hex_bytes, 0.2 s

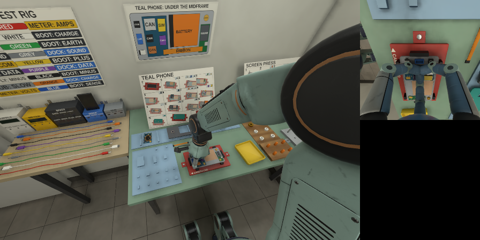R 76 574 303, 0 100 0, 28 0 96, 0, tips 0 -6 131, 6 4 131, -6 3 131. Base. Head -14 46. Camera 1396, 0 72 70, 100 0 0

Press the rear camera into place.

80B7FC788800800800FFC800800800800800800800800800800800800800800
